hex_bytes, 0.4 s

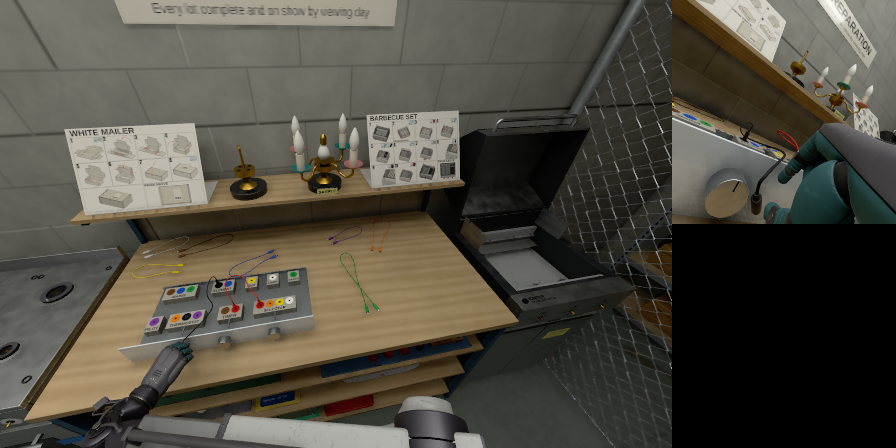R -464 759 339, 1 76 65, 28 -62 73, 6, tips 15 30 122, 16 68 123, 7 33 78, -8 30 72, -18 31 64. Base. Camera 825, 0 61 79, 100 0 0

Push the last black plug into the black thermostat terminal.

7297E57BC800800800EFA8008008007F47F18007FF8138227FE80F82880180A838800800800
